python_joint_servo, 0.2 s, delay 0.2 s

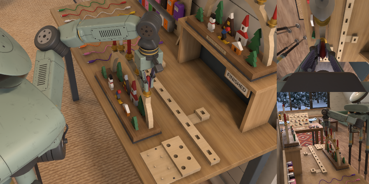R joints -51 110 65 108 63 106 48, 634 -55 235, 0 0 -100, 92 -38 0, 13. Torso joints 610. Base. Camera -19 -601 1004, 54 49 -69, 68 -74 1
arm.servo_j([-0.897, 1.916, 1.130, 1.878, 1.093, 1.852, 0.836])
arm.gripper.move(0.013)
torso.move(0.610)
base.move(0.000, 0.000, 0.000)

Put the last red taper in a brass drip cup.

arm.servo_j([-0.881, 1.927, 1.128, 1.884, 1.082, 1.847, 0.811])
arm.gripper.move(0.029)
